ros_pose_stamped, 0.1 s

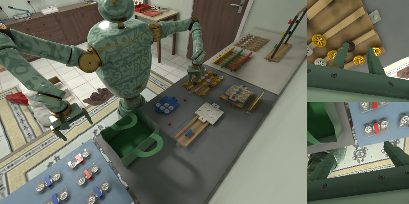R 309 -455 215, 0 0 -100, 0 -100 0, 110. L 372 355 51, 0 -1 -100, -71 -71 1, 41. Base. Camera 811 -423 741, -53 44 -73, 68 73 -6
right_pose: {position: {x: 0.3095, y: -0.4554, z: 0.2152}, orientation: {x: -1.000, y: 0.000, z: -0.001, w: 0.001}}
right_gripper: {position: 0.1100}
left_pose: {position: {x: 0.3722, y: 0.3545, z: 0.0507}, orientation: {x: 0.924, y: -0.382, z: 0.002, w: 0.006}}
left_gripper: {position: 0.0406}
base: {forward: 0.0000, left: 0.0000, turn_left: 0.000}

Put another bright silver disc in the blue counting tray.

right_pose: {position: {x: 0.3097, y: -0.4557, z: 0.2150}, orientation: {x: -1.000, y: 0.000, z: 0.000, w: 0.000}}
left_pose: {position: {x: 0.3748, y: 0.4129, z: 0.0507}, orientation: {x: 0.924, y: -0.382, z: 0.001, w: 0.003}}
